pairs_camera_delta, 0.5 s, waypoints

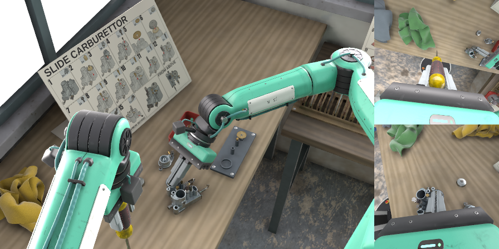R -35 142 1190, -51 83 23, -69 -55 47, 2. L -113 157 815, 5 67 74, 41 -69 59, 31. Base. Camera 1053, -1 -65 -76

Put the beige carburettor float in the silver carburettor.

R: position x=+0 y=-6 z=-8 rotation rx=+0.0 ry=+0.0 rz=+0.0 grip=+6 | L: position x=+0 y=+0 z=+0 grip=-31 | base forward=+0 left=+0 turn_left=+0.0
